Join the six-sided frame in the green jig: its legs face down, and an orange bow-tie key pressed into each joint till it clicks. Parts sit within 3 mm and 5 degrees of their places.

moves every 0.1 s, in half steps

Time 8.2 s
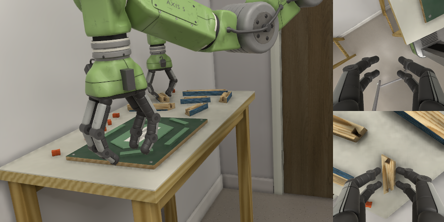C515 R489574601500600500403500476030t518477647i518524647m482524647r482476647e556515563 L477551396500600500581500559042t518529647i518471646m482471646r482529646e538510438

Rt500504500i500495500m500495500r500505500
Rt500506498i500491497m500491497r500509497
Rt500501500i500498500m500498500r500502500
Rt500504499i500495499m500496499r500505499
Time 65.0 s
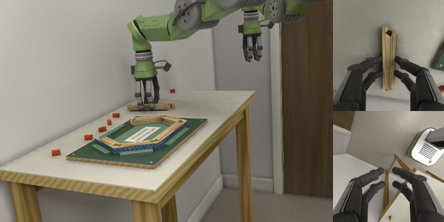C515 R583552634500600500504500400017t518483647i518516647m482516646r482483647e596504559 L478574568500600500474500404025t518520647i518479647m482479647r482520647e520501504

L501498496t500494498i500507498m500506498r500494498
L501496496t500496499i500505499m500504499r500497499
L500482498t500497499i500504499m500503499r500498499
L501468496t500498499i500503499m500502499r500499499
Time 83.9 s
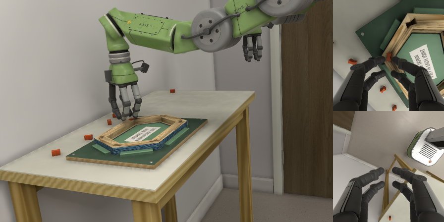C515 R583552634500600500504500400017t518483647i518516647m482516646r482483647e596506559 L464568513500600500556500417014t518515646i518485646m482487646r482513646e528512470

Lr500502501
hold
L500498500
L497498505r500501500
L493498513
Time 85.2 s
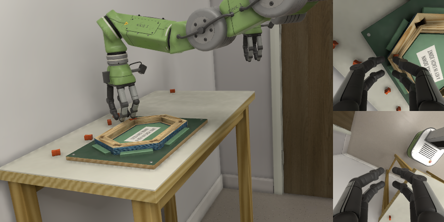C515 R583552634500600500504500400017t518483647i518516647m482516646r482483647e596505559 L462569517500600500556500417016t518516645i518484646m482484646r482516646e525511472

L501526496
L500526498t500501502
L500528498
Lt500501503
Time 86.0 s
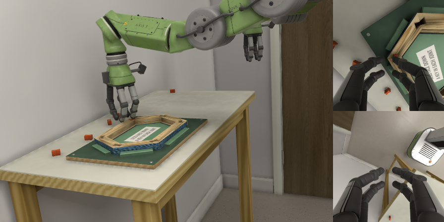C515 R584552634500600500504500400017t518483647i518516647m482516646r482483647e595506559 L462569516501600500556499417016t519516646i518484646m482484646r482516647e524511473

L500504498
L498488493501500502500
Re500490500 L489474485501502502500e506502493
L469470467501508502500t500501499
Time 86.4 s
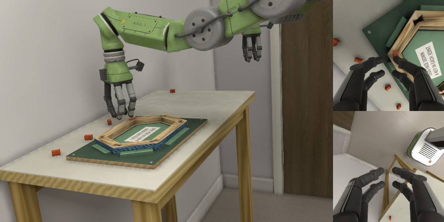C515 R583553634500600500504500400017t518483647i518516647m482516646r482483647e595505559 L461567516501600500555500417017t519518649i518484646m482484646r482517647e524510472

L452478446500512502500t500499498
L434488429500516502500
L423496422500518500500
L418500419500518500500
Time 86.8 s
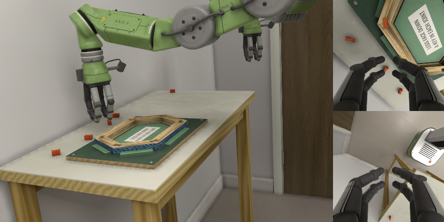C515 R583552634500600500504500400017t518483647i518516647m482516646r482483647e596504559 L446564500501600500545500410016t519517647i518484646m482484646r482517647e517509469

L418500419500518502500
L418500417500520502500
L420502417500520502500
L425506423500518502500
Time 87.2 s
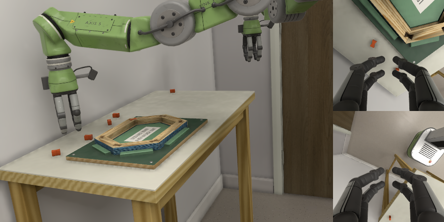C515 R583552634500600500504500400017t518483647i518516647m482516646r482483647e596504559 L428565483501600500532500405016t519516647i518484646m482484646r482517647e504505465

L431510431500516502500
L446510447500512502500
L464508464500508502500
L484504481
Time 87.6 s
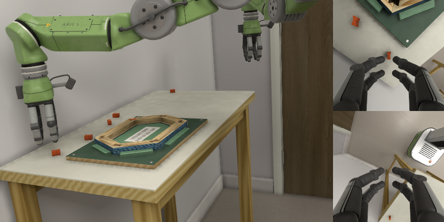C515 R583552634500600500504500400017t518483647i518516647m482516646r482483647e596504559 L418567473501600500524500403016t519516647i518484646m482484646r482517647e494501461

L496500493
hold
hold
hold
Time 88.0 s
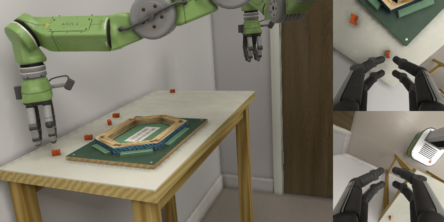C515 R583552634500600500504500400017t518483647i518516647m482516646r482483647e596504559 L418567473500600500524500403016t519516647i518484646m482484646r482517647e494501460

hold
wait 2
L504498501
hold
hold
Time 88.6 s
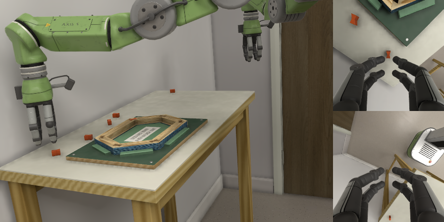C515 R583552634500600500504500400017t518483647i518516647m482516646r482483647e596504559 L418567473500600500524500403016t519516647i518484646m482484646r482517647e494501461

hold
L502508500500502500500
L502516500
L502524500
L500526500
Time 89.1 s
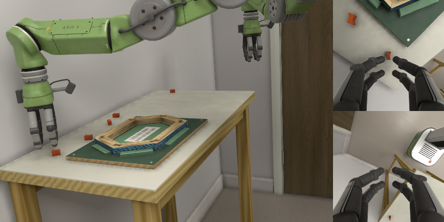C515 R583552634500600500504500400017t518483647i518516647m482516646r482483647e596504559 L418569473500600500523500403016t519516647i518484646m482484646r482517647e494501461

L502526500
L502524500t500497500i500502500m500502500r500496499
L502518499t500495500i500504500m500505500r500494499
L502510499t500495500r500494500
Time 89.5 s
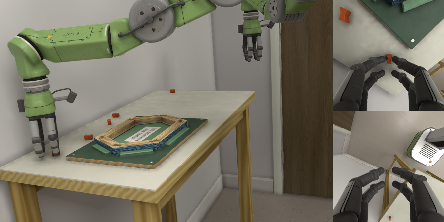C515 R583552634500600500504500400017t518483647i518516647m482516646r482483647e596504559 L418575474500600500523500403013t519514647i518486646m482485646r482514646e493502461

Lt500496500i500504500m500505500r500495500
Lt500498499i500502499m500503499r500497499
Lt500492497i500511496m500511496r500490496
Lt500490496i500513495m500512495r500488495
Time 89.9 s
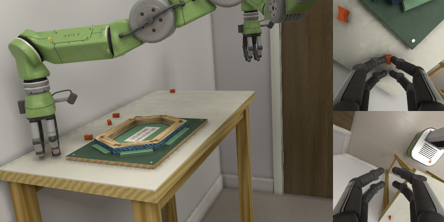C515 R583552634500600500504500400017t518483647i518516647m482516646r482483647e596504559 L418576474500600500523500403005t519510646i518489646m482491645r482508645e493502461

L502496499t500495498i500506498m500505498r500495498
L502484499r500498499
L502468499t500497499m500502499
L507456498500504500500i500505498m500502499r500499499
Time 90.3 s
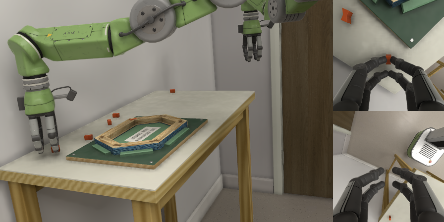C515 R583552634500600500504500400017t518483647i518516647m482516646r482483647e596504559 L418573474500600500523500403004t519509646i518490646m482493645r482507645e494502461

L518454494500512500500
L542462488500522500500t500496498r500497499
L568476484500532500500t500495498i500506498m500503499r500496499
L588490479500540500500i500507497m500504498r500495498
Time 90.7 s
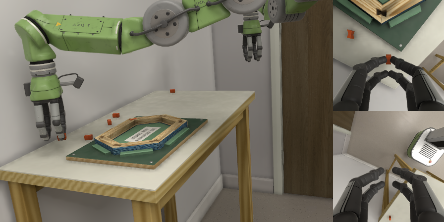C515 R583552634500600500504500400017t518483647i518516647m482516646r482483647e596504559 L425565472499600500509500400004t519509646i518490646m482493645r482507645e502506459

L599496476500542498500t500494498i500509497m500505498r500494498e585552483
L606502474499540498500t500493497m500506497r500494497
L604506473499540498500
L593508476500540498500m500506498r500495498
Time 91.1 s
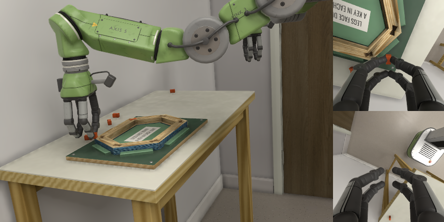C515 R583552634500600500504500400017t518483647i518516647m482516646r482483647e596505559 L444565468499600500483500401003t519509646i518490646m482494644r482506644e522516456

L579510481500538498500t500494498i500508497m500505499
L555512485499530498500t500495498r500496499
L534512490499522498500m500504498
Li500506497m500503498r500497498
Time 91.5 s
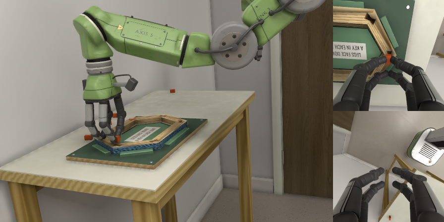C515 R583552634500600500504500400017t518483647i518516647m482516646r482483647e596505559 L458567464499600500460499409003t519509646i518490646m482494645r482507645e534520454

L505504497500504498500t500496499i500505498m500502499r500498499
Lt500497499m500501500
hold
Li500505499r500499500
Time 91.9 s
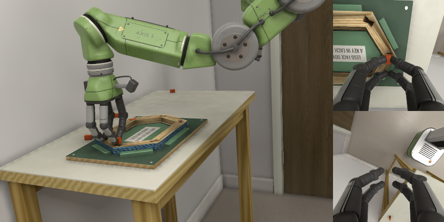C515 R583552634500600500504500400017t518483647i518516647m482516646r482483647e596505559 L459567464500600500456500410004t519509647i518490646m482493645r482507645e534520454

Li500504499
Lt500497499m500501500
Lt500498499i500503499m500499500r500499500
Lt500499499i500502499r500501500
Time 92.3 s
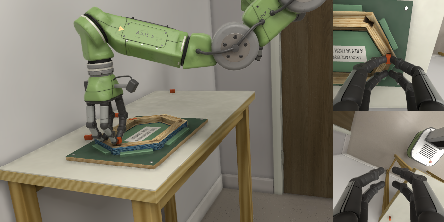C515 R583552634500600500504500400017t518483647i518516647m482516646r482483647e596505559 L459567464500600500456500410005t519510647i518489646m482493646r482507645e534520454

Li500501499m500498500
L502500499r500502500
L503502497t500497499i500504498m500502499r500498499
L503504497t500494498i500509497m500506498r500494498
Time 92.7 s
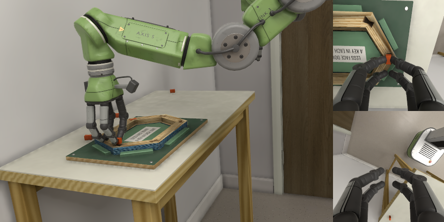C515 R583552634500600500504500400017t518483647i518516647m482516646r482483647e596505559 L459568464500600500456500410005t519510646i518489646m482492645r482508645e534520453

L500506498t500492497i500511496m500509497r500491497
L500506498t500494498i500508497m500506498r500494498
L502504499t500499499i500502499m500501499r500499499
L502502499t500501500i500499500m500498500r500502500
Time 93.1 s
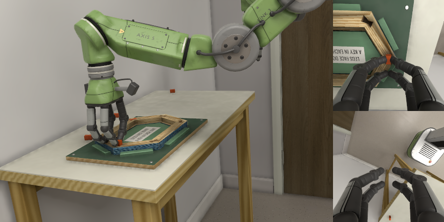C515 R583552634500600500504500400017t518483647i518516647m482516646r482483647e596505559 L459569464500600500456500410004t519510646i518489646m482493645r482507645e534521453

Lt500502500i500498500m500497500r500503500
Lt500502500i500497500m500497500r500503500
L500496498t500503500i500497500m500496500r500504500
L500494498t500505500i500496500m500496500r500505500
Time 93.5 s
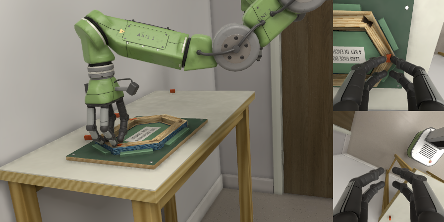C515 R583552634500600500504500400017t518483647i518516647m482516646r482483647e596505559 L459569464500600500456500410010t519512646i518486646m482490645r482510645e534521453

L500492498i500498500m500495501r500505501
L502492499t500503500i500498500m500496501r500504501
Lm500496501r500503501
hold
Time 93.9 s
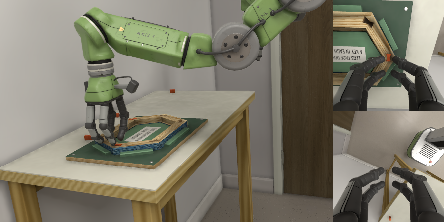C515 R583552634500600500504500400017t518483647i518516647m482516646r482483647e596505559 L459568464500600500456500410016t519516646i518484646m482485646r482515646e534520453

Lr500502501
hold
L500498498
L496498491
L492498483
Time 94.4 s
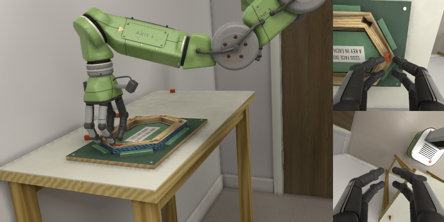C515 R583552634500600500504500400017t518483647i518516647m482516646r482483647e596505559 L459567463500600500456500410016t519516646i518484646m482484646r482516647e534520453

L492500482
L494500484
L497502489
L499504496
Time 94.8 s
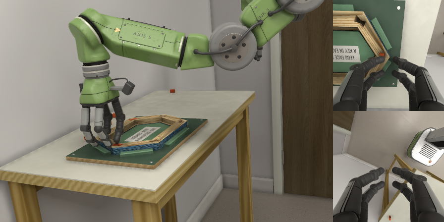C515 R583552634500600500504500400017t518483647i518516647m482516646r482483647e596505559 L457568460500600500456500410016t519516646i518484646m482484646r482516647e533520453

L502510499
L502512500
L502516499i500499501
L502522499
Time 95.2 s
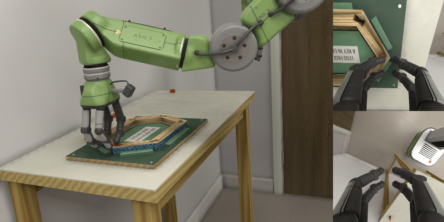C515 R583552634500600500504500400017t518483647i518516647m482516646r482483647e596505559 L457569460500600500456500410015t519516646i518485645m482484646r482516647e533520453

L501524496
L501526496i500497503
Li500496504m500498501
Lm500497502
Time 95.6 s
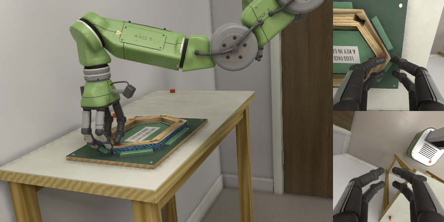C515 R584553634500600500504500400017t518483647i518516647m482516646r482483647e596505559 L457570461500600500456500410014t519516646i518486644m482486645r482516647e532520453

Li500495505m500496502
Li500494506m500496503
L501522494m500495503
L501512496i500493506m500495503
L501500496i500493506m500494502
